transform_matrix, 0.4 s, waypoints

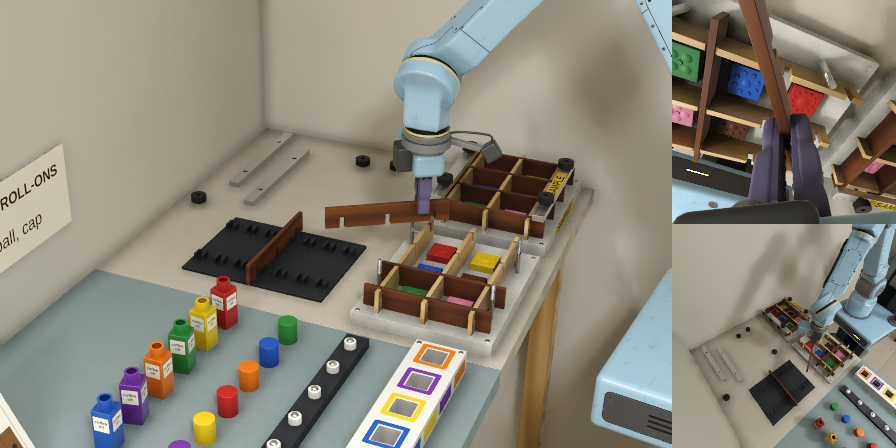R 493 95 119, 1 0 -100, 66 -75 1, 5. Camera -123 1366 855, 45 -75 -48, -86 -52 1
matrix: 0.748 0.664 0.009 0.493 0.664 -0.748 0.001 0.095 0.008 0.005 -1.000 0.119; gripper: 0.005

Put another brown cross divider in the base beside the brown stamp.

matrix: 0.969 0.247 0.003 0.408 0.247 -0.969 -0.004 0.085 0.002 0.005 -1.000 0.108; gripper: 0.000
